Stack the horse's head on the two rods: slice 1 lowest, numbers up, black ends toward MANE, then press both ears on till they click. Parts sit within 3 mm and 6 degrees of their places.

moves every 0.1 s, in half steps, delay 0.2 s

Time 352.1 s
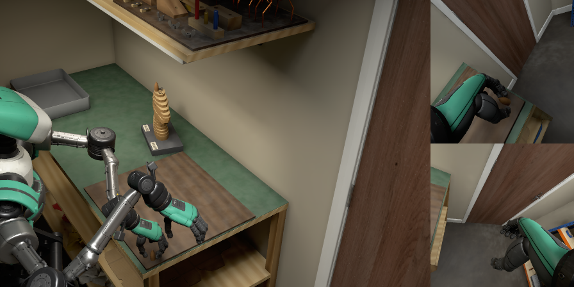C534 R489742501501600500600499504061t515509624i521585626m504585625r488586622l472588609e413739448 L460803539500600500400500492024t515474624i524436626m506434625r490460566l478461559e409749619

Lt500496500i500506500m500505500
Lt500496500i500506500m500505500
Lt500499500i500504500m500501500
Lt500494498i499503498m500502498r500500499
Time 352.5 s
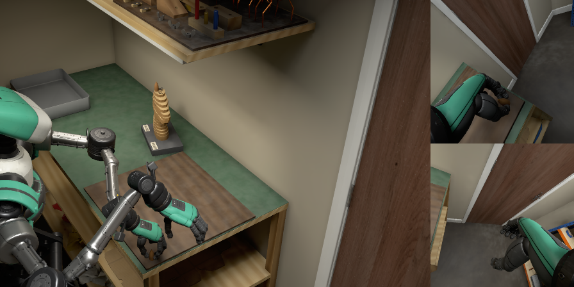C534 R489742501501600500600499504061t515509624i521585626m504585625r488586622l472588609e413739448 L460804539500600500400500492014t515470625i524443626m506440626r490460566l478461559e409749619

Lt501488496i499504497m499505497r500500497l500500497
Lt502484495i498505497m499507497l501500497
L500498500t501488497m500506498r500500497
L500492500i499504499m500507497r500500497l501499498
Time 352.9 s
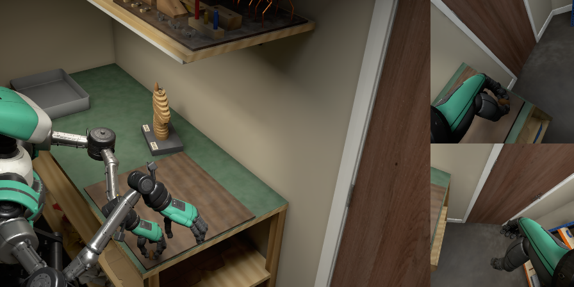C534 R489742501501600500600499504061t515509624i521585626m504585625r488586622l472588609e413739448 L460804539500600500400500492011t515469624i524445625m506441625r490460565l478461559e409749619

L500484500l501500498
L497474500r500500497l500500498
L499466501l500500498
L500462500t500489496r500500497l500500498
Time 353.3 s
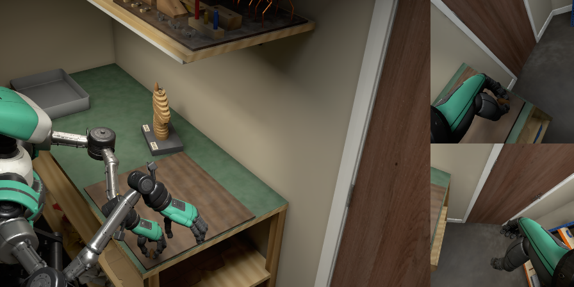C534 R489742501501600500600499504061t515509624i521585626m504585625r488586622l472588609e413739448 L460802539500600500400500492009t516467624i524446625m506441625r490460561l479460555e409748619

L500460500t500488496l500499498
L499474499i499505498r500499498l500499498
L499490499m500508496
Ll500499499
